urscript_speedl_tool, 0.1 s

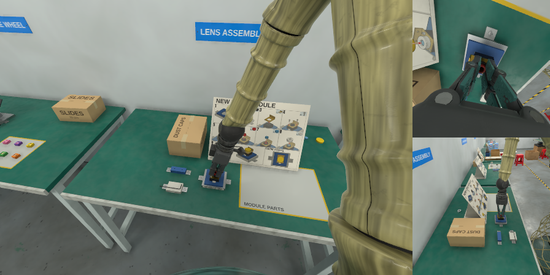R 40 601 486, -19 98 3, -17 0 -99, 13. Base. Camera 668, 0 65 76, 100 0 0

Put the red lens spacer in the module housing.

speedl(in_tool([0.000, 0.000, 0.000, -0.01, 0.53, 0.00]), a=5)
rq_move(255)
set_base([0.000, 0.000, 0.00])
